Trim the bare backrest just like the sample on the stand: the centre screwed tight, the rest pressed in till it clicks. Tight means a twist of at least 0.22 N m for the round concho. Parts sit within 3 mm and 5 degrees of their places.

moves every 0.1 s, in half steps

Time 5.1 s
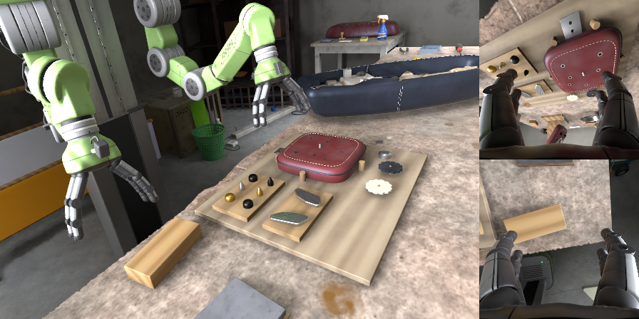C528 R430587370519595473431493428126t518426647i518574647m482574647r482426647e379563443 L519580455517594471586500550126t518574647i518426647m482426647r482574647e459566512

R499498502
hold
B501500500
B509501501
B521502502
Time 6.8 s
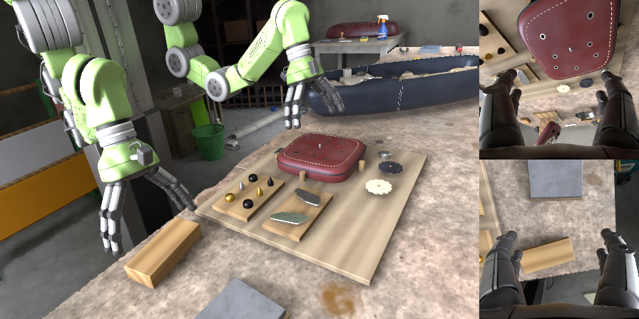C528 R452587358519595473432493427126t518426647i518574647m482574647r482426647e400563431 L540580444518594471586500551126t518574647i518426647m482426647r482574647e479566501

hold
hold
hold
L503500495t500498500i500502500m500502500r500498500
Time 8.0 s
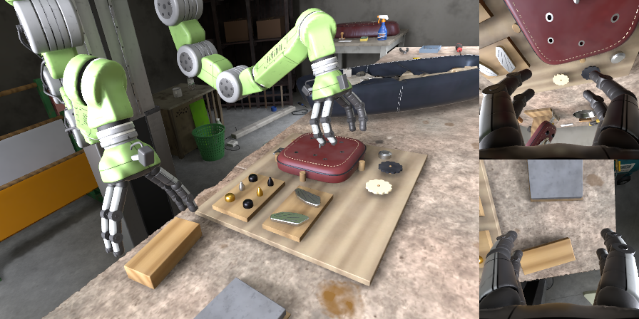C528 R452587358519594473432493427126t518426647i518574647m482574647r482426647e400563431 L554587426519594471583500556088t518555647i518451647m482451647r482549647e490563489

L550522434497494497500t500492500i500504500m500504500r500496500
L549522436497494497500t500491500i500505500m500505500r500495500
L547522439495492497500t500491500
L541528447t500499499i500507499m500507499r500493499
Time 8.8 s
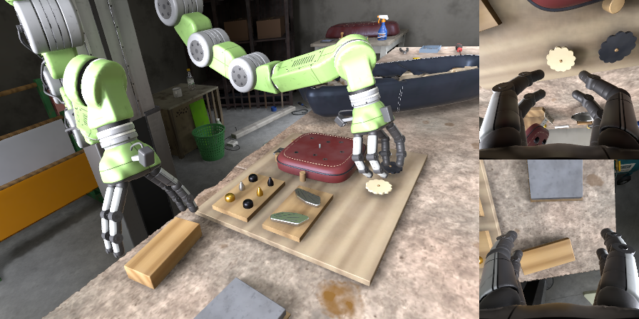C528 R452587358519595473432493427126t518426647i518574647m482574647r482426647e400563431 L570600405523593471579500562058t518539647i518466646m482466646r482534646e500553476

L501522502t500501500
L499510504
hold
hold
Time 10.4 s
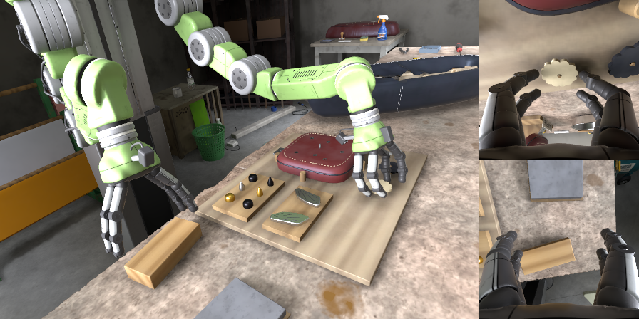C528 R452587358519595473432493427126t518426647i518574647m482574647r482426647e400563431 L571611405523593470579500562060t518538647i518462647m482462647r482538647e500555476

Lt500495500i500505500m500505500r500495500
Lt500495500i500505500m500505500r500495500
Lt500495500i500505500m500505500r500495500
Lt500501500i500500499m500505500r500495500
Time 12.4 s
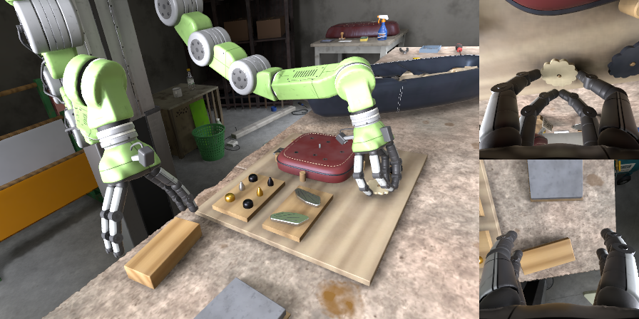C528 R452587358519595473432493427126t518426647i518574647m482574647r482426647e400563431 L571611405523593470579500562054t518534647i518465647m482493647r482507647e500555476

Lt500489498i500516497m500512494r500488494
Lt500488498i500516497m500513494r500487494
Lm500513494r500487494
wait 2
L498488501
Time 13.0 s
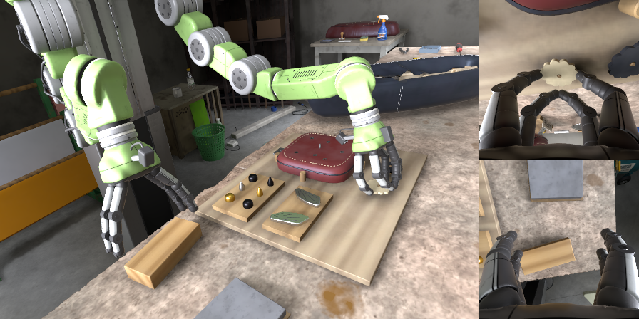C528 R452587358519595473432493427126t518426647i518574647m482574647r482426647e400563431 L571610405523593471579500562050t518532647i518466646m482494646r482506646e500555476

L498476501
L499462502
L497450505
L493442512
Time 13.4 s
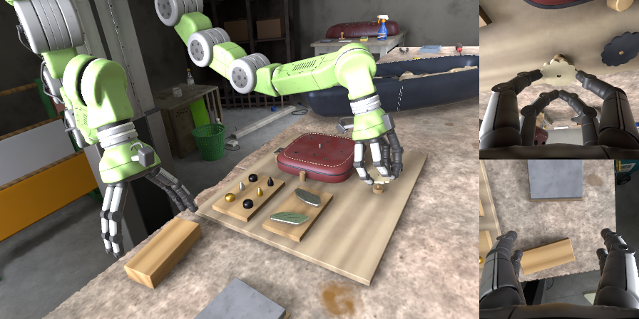C528 R452587358519595473432493427126t518426647i518574647m482574647r482426647e400563431 L571603405523593470579500562050t518532647i518466646m482494646r482506646e500554476

L484440525
L470454550
L456474573
L450488587
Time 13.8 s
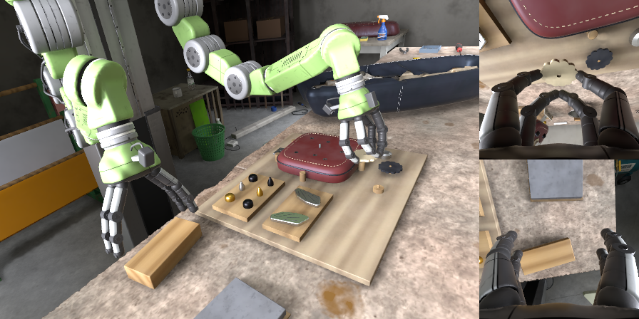C528 R452587358519595474432493427126t518426647i518574647m482574647r482426647e400563431 L564593417524592470579500562050t518532647i518466646m482494646r482506646e496560482

L447490592
L447492592
L446492590
L448494588
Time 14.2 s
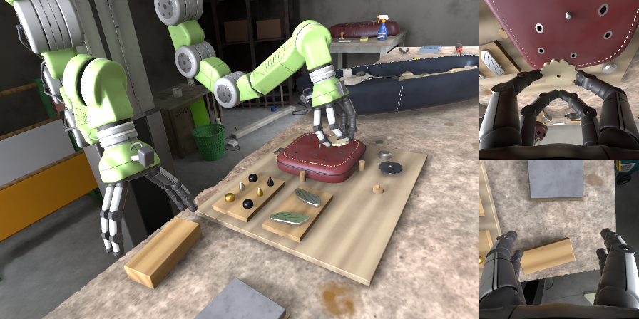C528 R452587358519595474432493427126t518426647i518574647m482574647r482426647e400563431 L553591436524592470578500562050t518532647i518466646m482494646r482506646e486569495

L451498583
L462510565
L475524543
L487530520
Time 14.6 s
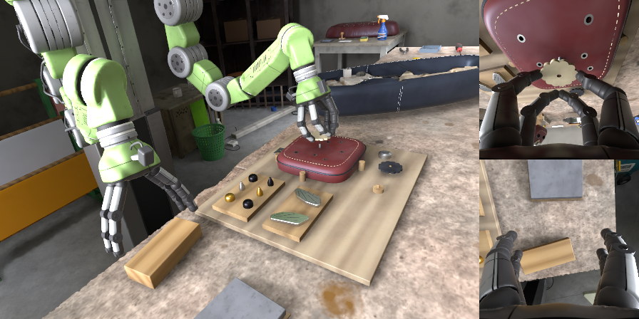C528 R452587358519594473432493427126t518426647i518574647m482574647r482426647e400563431 L546594448523592470579500562050t518532647i518466646m482494646r482506646e477574504

L494526510
L499514504
L499506502
hold
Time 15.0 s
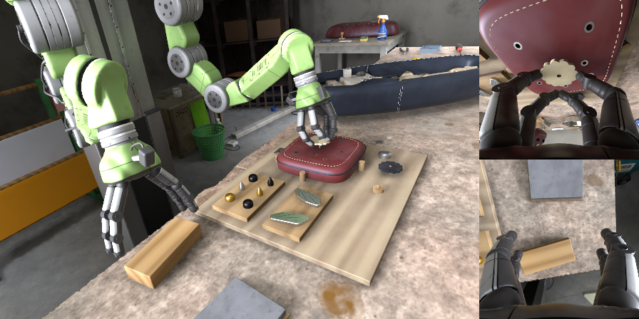C528 R452587358519595474432493427126t518426647i518574647m482574647r482426647e400563431 L546597448523593470579500562050t518532647i518466646m482494646r482506646e476576505

hold
hold
L500502500
L500506500
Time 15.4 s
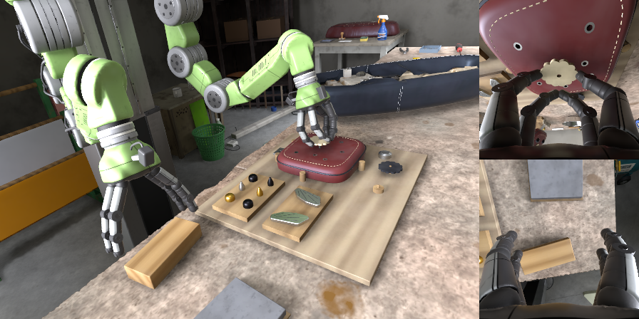C528 R452587358519595473432493427126t518426647i518574647m482574647r482426647e400563431 L546598448523593470579500562050t518532647i518466646m482494646r482506646e476576505

L498508501
L499508502
L499508502
L499510502
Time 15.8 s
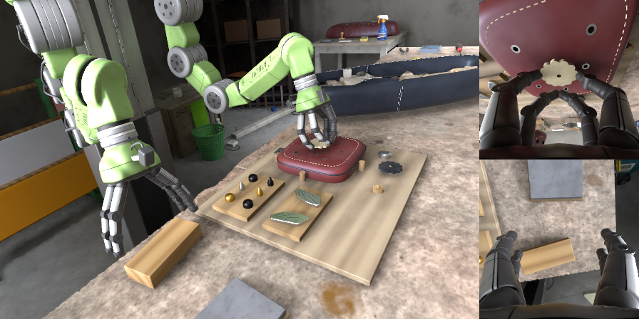C528 R452587358519595473432493427126t518426647i518574647m482574647r482426647e400563431 L546600448523593470579500562050t518532647i518466646m482494646r482506646e475577506

L498510501
L498508501
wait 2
Lt500492498i500512498m500510496r500490496
Lt500497500i500504500m500503499r500497499
Lt500501500i500499500m500499500r500501500
Lt500501500m500499500r500501500
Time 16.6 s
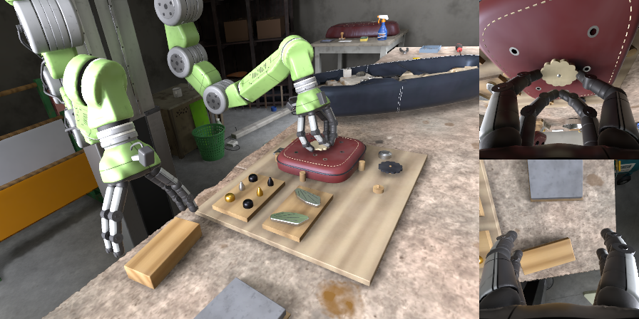C528 R452587358519595473432493427126t518426647i518574647m482574647r482426647e400563431 L546601448523593470579500562051t518533647i518466646m482494646r482506646e475577506

Lt500502500i500498500m500498500r500502500
Lt500502500i500497500m500498500r500502500
Lt500505500i500493500m500493500r500507500
Lt500512500i500486500m500482500r500518500
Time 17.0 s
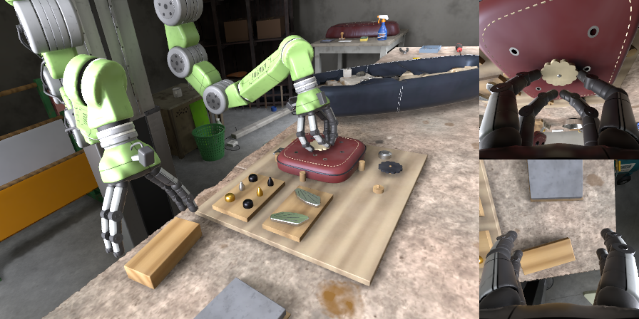C528 R452587358519595473432493427126t518426647i518574647m482574647r482426647e400563431 L546601448523593470579500562055t518536647i518465646m482491646r482509646e475577506

Lt500516499i500482500m500475500r500525500
Lt500509499i500482499m500475500r500525500
Lt500501500i500486499
Lt500495501i500491500
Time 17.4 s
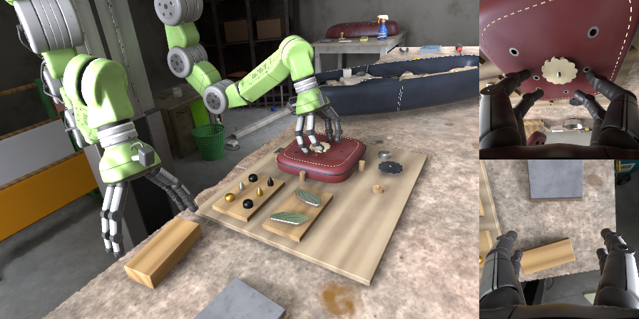C528 R452587358519595473432493427126t518426647i518574647m482574647r482426647e400563431 L546601448523593470579500562087t518549646i518446646m482464647r482536647e475577506

Lt500494500i500496500
Lt500494500i500507501
Lt500495500i500513501
Lt500495500i500514500
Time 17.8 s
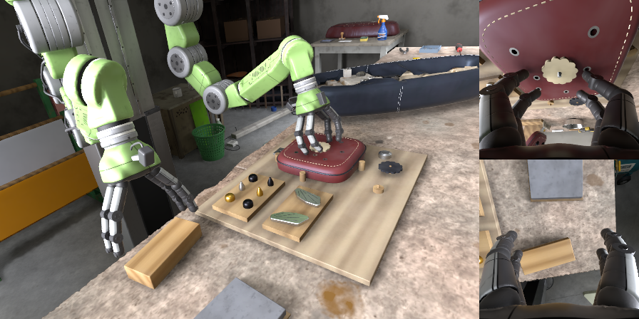C528 R452587358519595473432493427126t518426647i518574647m482574647r482426647e400563431 L546601448523593470579500562080t518543647i518447646m482461646r482539646e475577506

L501500502i500506500
Lt500496500i500504501m500505500r500495500
Lt500493499i500508500m500510499r500490499
L499492502t500492499i500511500m500511499r500489499
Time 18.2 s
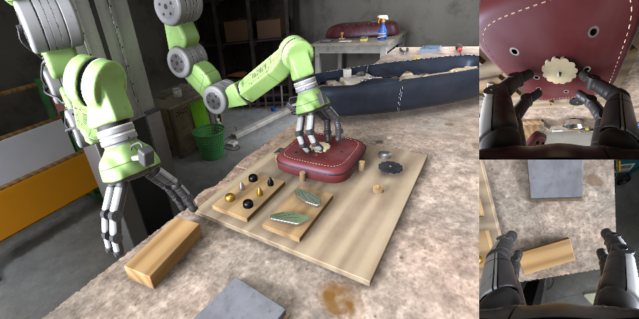C528 R452587358519595473432493427126t518426647i518574647m482574647r482426647e400563431 L546601448523593470579500562069t518538646i518453646m482463646r482537646e475577506

L501482502t500503500i500509500m500495500r500505500
L500470500i500503500
L498462501t500506501i500499500
L498466501
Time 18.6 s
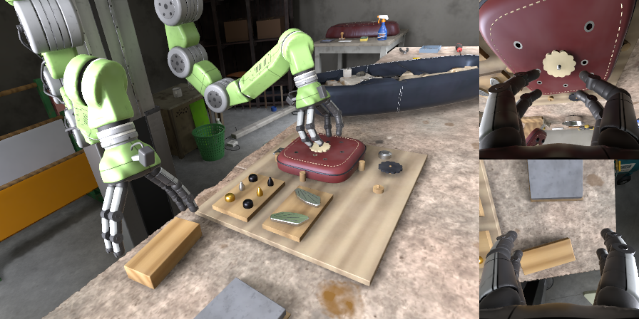C528 R452587358519595473432493427126t518426647i518574647m482574647r482426647e400563431 L546596448523593470579500562062t518539646i518462646m482461646r482539646e476575505

L499476502
L499486502
hold
hold
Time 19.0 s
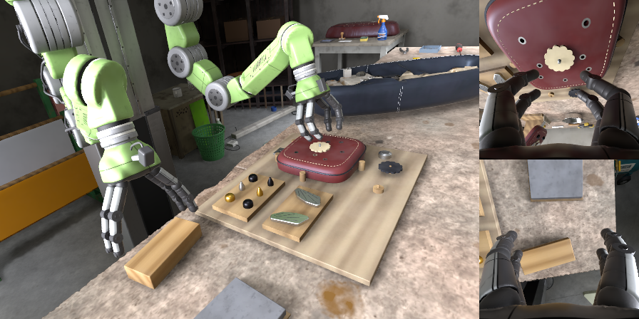C528 R452587358519595473432493427126t518426647i518574647m482574647r482426647e400563431 L546592448523593470579500562063t518540647i518461646m482460646r482540646e477574504

hold
Lt500501501i500498501m500498501r500502501
L498498501t500510502i500490502m500490502r500510502
Lt500522502i500478502m500480502r500520502
Lt500527500i500475501m500471500r500529500
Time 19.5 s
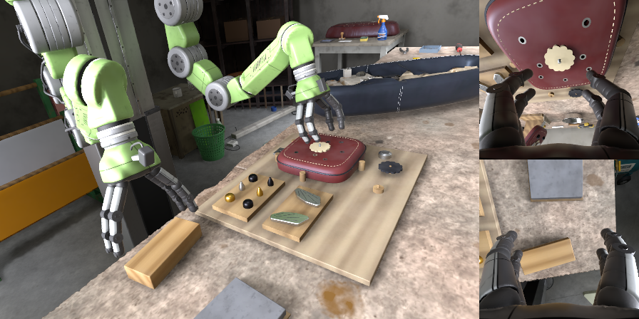C528 R452587358519595473432493427126t518426647i518574647m482574647r482426647e400563431 L546592448523593470579500562084t518551649i518450649m482451648r482549648e477574504

Lt500523498i500476498m500479499r500521499
Lm500487498r500513498
Lt500503499i500492498m500494498r500506498
Lt500502499m500496499r500504499
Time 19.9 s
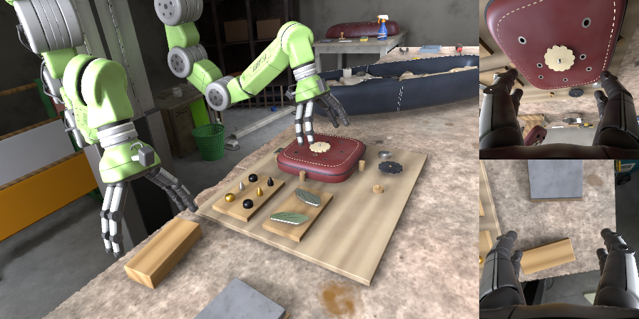C528 R452587358519595473432493427126t518426647i518574647m482574647r482426647e400563431 L546592448523593470579500562126t518572647i518427647m482428647r482572647e477574504

hold
Lt500500499i500501500m500501500r500499500
L502500501500498500500t500490500i500507500m500508500r500492500
L507500502500492500500t500487500i500512500m500512500r500488500
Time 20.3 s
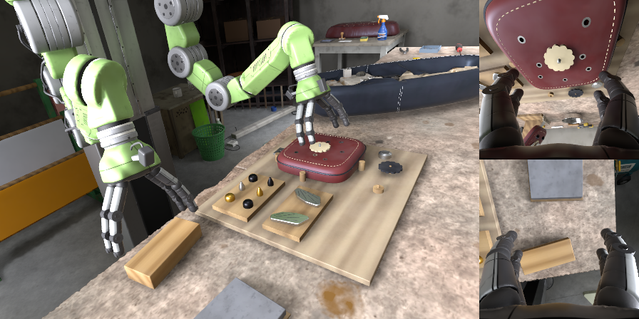C528 R452587358519595473432493427126t518426647i518574647m482574647r482426647e400563431 L547593448523593471578500563120t518567647i518431647m482432647r482568647e477574504

L515500502500486500500t500489500i500511500m500511500r500489500
L523502502500480500500t500493500i500511500m500511500r500489500
L530502502500474500500t500495500i500511500m500511500r500489500
L536502502500470500500t500496500i500511500m500511500r500489500
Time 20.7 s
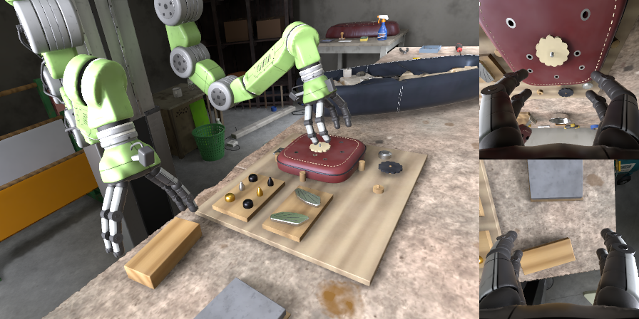C528 R452587358519595473432493427126t518426647i518574647m482574647r482426647e400563431 L552593448527593474568500573098t518558647i518444647m482444647r482556647e480574502

L540502501502466499500t500495500i500511500m500511500r500489500
L540502501499464498500t500493500i500511497m500511496r500489496
L542502501499464498500t500492499i500511492m500512491r500488491
L542504503500464500500t500491500i500512487m500512486r500488486
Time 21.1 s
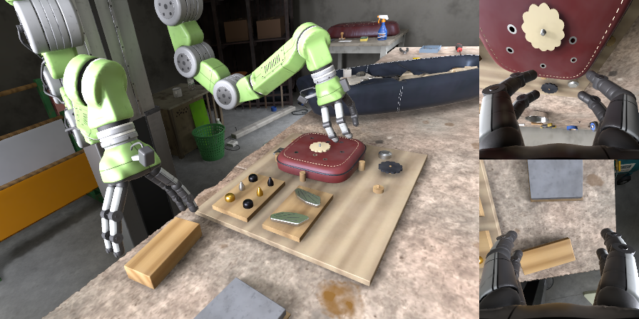C528 R452587358519595473432493427126t518426647i518574647m482574647r482426647e400563431 L562594449533593484544500590072t518548646i518461642m482462641r482538641e485572499

L540502503500464500500t500491496i500511487m500510488r500490488
L540504501499466498500t500491492i500504493m500504493r500496493
L542502501499466498500t500491489i500503496m500502497r500498497
L542502501499464498500t500490489i500499500m500499500r500501500
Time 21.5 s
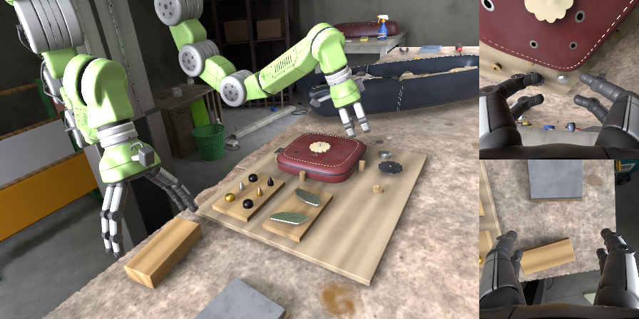C528 R452587358519594473432493427126t518426647i518574647m482574647r482426647e400563431 L572595449536593493519500598051t518536637i518468632m482469631r482531631e490569494

L542502501500464500500t500493498i500504498m500504498r500496498
L540502501500466500500t500502501i500501499m500501500r500499500
L542502503499466498500t500500497
L542502503499464498500t500499497i500501500m500501500r500499500
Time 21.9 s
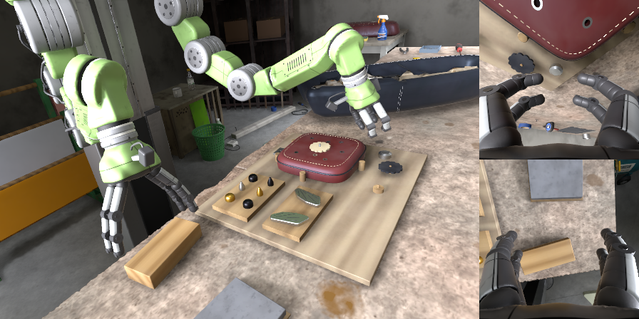C528 R452587358519595473432493427126t518426647i518574647m482574647r482426647e400563431 L581596449537593503493500600047t518533633i518470631m482470631r482530631e497563490

L542502503499464498500i500505498m500505498r500495498
L542502501500466500500t500498498i500499500m500499500r500501500
L538508502500466500500t500499498
L534516503499468498500i500497501m500497501r500503501
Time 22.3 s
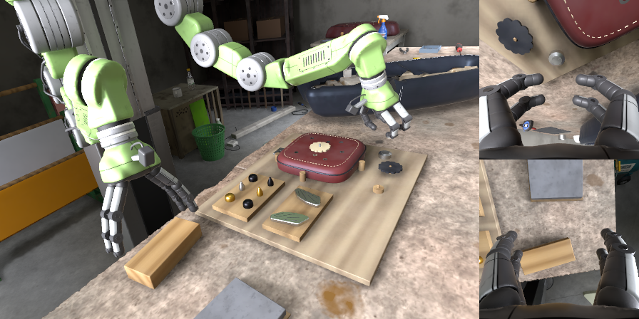C528 R452587358519594473432493427126t518426647i518574647m482574647r482426647e400563431 L589598449535593511470500595044t518530631i518471630m482471630r482529630e505555485

L523532502499478498500
L511544501
L501544502
L499536502
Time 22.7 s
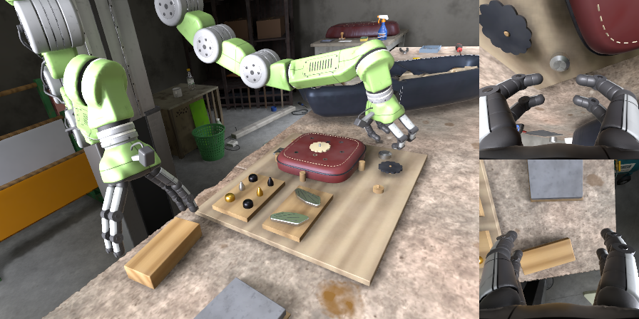C528 R452587358519595473432493427126t518426647i518574647m482574647r482426647e400563431 L593607449534593515461500592045t518531631i518470630m482470631r482530631e508553483

L499520502
hold
hold
L499506502
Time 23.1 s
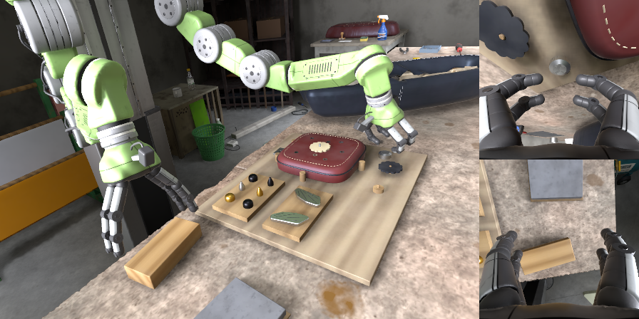C528 R452587358519595473432493427126t518426647i518574647m482574647r482426647e400563431 L593609449534593514461500592045t518531631i518470630m482470631r482530631e508554484

L499516502
L499522502
L499522502
L498520501
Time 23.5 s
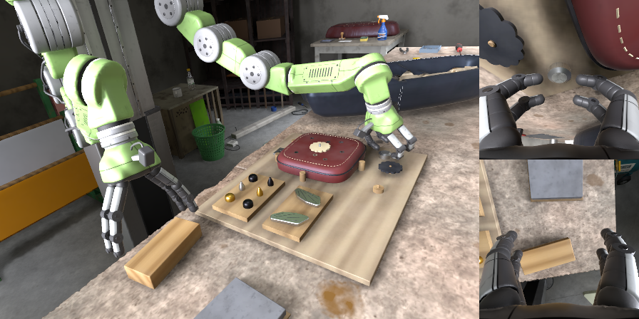C528 R452587358519595473432493427126t518426647i518574647m482574647r482426647e400563431 L593614449534593515461500592045t518531631i518470630m482470631r482530631e508554484

L498516501
hold
L497502503
hold
Lt500496500i500503500m500503500r500497500
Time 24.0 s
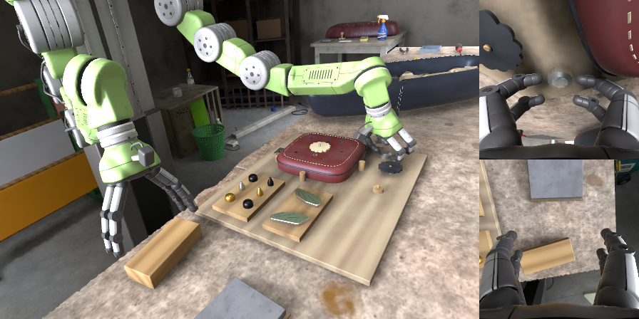C528 R452587358519595473432493427126t518426647i518574647m482574647r482426647e400563431 L593615449534593514461500592045t518530631i518469630m482470631r482530631e508554484

Lt500493500i500505500m500505500r500495500
Lm500505500r500495500
Li500505500m500505500r500495500
L499500502t500503500i500505500m500505500r500495500
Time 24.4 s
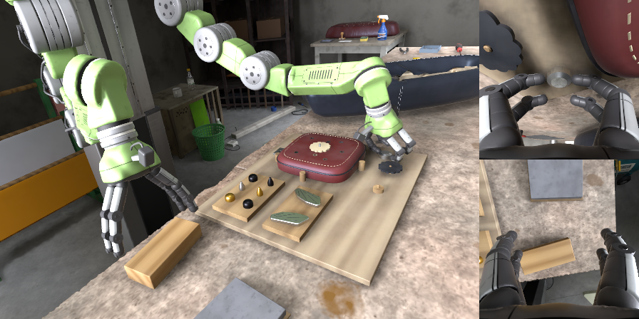C528 R452587358519595473432493427126t518426647i518574647m482574647r482426647e400563431 L593616449534593514461500592035t518524631i518473630m482475631r482525631e508554484

Lm500505500r500495500
Li500505500m500505500r500495500
Lm500505500r500495500
Li500504500m500505500r500495500
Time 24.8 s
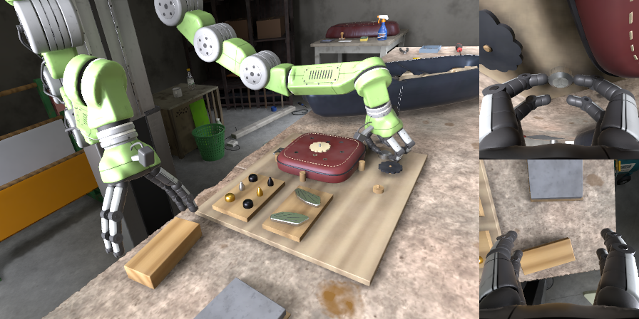C528 R452587358519595473432493427126t518426647i518574647m482574647r482426647e400563431 L593616449534593514461500592034t518527630i518477630m482480631r482520631e508554484

Li500504500m500505500r500495500
Li500499500m500505500r500495500
Lm500505500r500495500
Lm500505500r500495500
